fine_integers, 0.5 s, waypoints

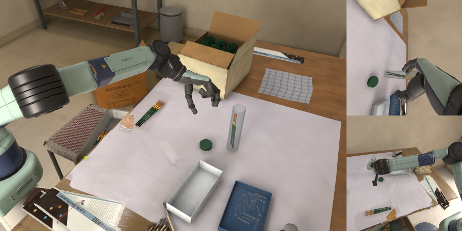R 424 -577 162, -34 -49 -80, 78 -62 5, 61, tips 15 9 124, 23 85 126, 6 84 125, -10 40 66, -21 39 60. Camera -300 -812 781, 68 33 -66, 43 -90 -1
42353,-57666,16196,24559,11565,-7782,6054,1535,879,12432,2342,8460,12554,606,8408,12529,-974,3982,6609,-2145,3890,5957

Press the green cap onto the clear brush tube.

39920,-60194,4527,28896,12246,42,6042,1546,858,12431,2345,8393,12576,608,8387,12529,-978,3988,6549,-2183,3892,5962
